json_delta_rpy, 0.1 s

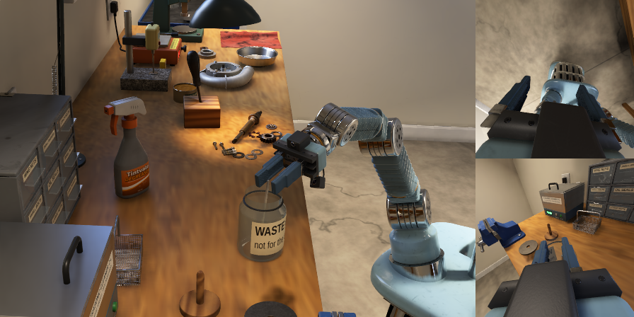R 755 -144 1046, 97 8 -22, 9 -100 0, 28. L 424 203 932, 0 0 -100, 0 -100 0, 94. Camera 1499 513 1603, -63 -63 -46, -72 69 4

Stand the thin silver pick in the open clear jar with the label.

{"right": {"position": {"x": -0.8, "y": -0.3, "z": 3.5}}}
